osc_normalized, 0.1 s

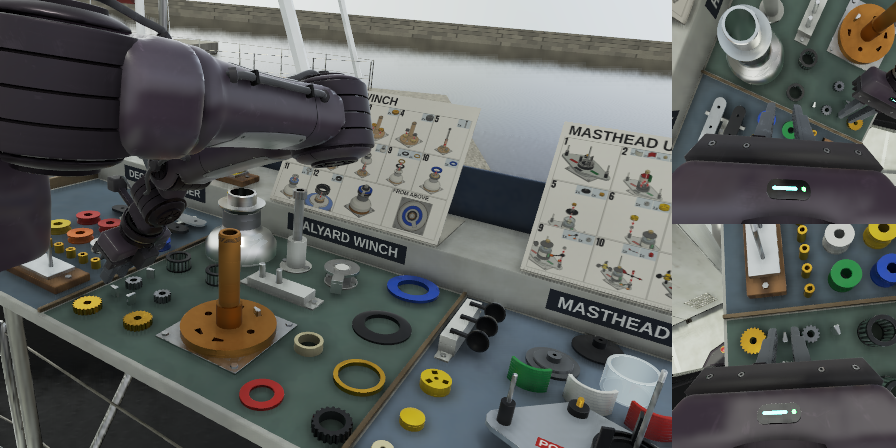R 398 163 48, 1 59 -81, 100 -3 0, 19. L 565 217 184, 14 -39 -91, -94 -34 0, 25. Base. Camera -148 -561 501, 82 44 -37, 50 -86 8

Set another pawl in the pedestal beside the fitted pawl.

[0.003, -0.005, -0.034, -0.001, 0.002, -0.008, 0.65, 0.000, 0.000, 0.000, 0.000, 0.000, 0.000, 0.55, 0.000, 0.000, 0.000]
